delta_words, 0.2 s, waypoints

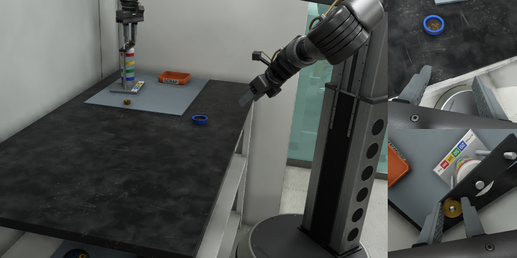R -245 367 1757, 0 100 0, -64 0 -77, 27. L 201 453 1316, -46 76 45, 70 0 72, 62. Base. Camera 1348, 2 39 92, 100 -4 0

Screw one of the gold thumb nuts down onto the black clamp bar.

R up 1 cw 10 close 6 L right 0 B500500500
